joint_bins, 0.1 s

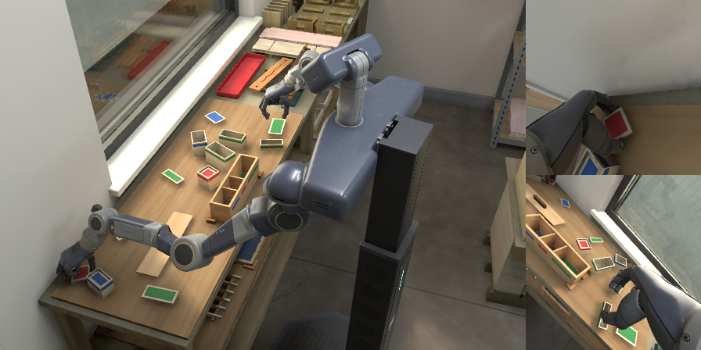R joints 87 71 -70 104 83 -77 -13, 443 -360 1031, 0 0 -100, 91 42 0, 43, tips 15 17 125, 23 76 125, 7 76 125, -10 41 66, -22 39 60. L joints 26 59 -43 31 9 -56 49, 692 417 828, 0 0 -100, -71 -70 0, 51, tips 15 -13 124, 24 -78 125, 7 -78 125, -10 -41 60, -21 -41 54. Torso joints 601. Base. Camera -354 1054 2117, 40 -65 -64, -86 -51 -2

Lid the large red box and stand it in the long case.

128 128 128 128 128 128 128 115 128 128 128 128 128 128 128 128 128 128 128 128 128 128 128 128 128 128 129 128 127 128 95 128 128 128 128 128 128 128 128 128 128 127 127 127 128 126 128 128 128 128
